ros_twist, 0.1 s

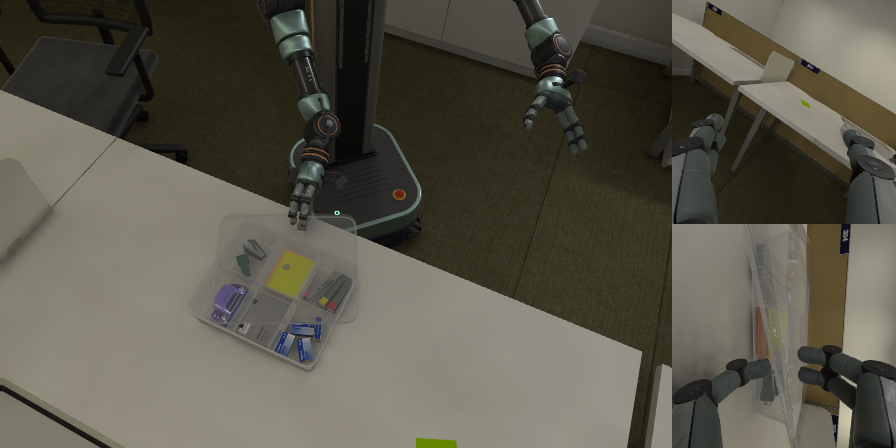R 502 -339 811, 82 -50 -28, 24 -15 96, 26, tips 0 -21 129, 12 21 131, -12 21 131. L 511 255 897, 88 -46 -14, -36 -83 43, 126, tips 0 75 145, 12 -74 147, -12 -74 147. Camera 1078 -468 1756, -50 19 -85, 34 94 1

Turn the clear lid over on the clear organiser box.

right_twist: {linear: {x: -0.004, y: -0.001, z: 0.002}, angular: {x: -0.10, y: -0.20, z: -0.02}}
right_gripper: {position: 0.017}
right_thumb: {thumb_x: 0.000, thumb_y: 0.000, thumb_z: 0.000}
right_index: {index_x: 0.000, index_y: -0.018, index_z: 0.000}
right_middle: {middle_x: 0.000, middle_y: -0.018, middle_z: 0.000}
left_twist: {linear: {x: 0.000, y: 0.000, z: 0.000}, angular: {x: 0.00, y: 0.00, z: 0.00}}
left_gripper: {position: 0.126}
left_thumb: {thumb_x: 0.000, thumb_y: 0.000, thumb_z: 0.000}
left_index: {index_x: 0.000, index_y: 0.000, index_z: 0.000}
left_middle: {middle_x: 0.000, middle_y: 0.000, middle_z: 0.000}
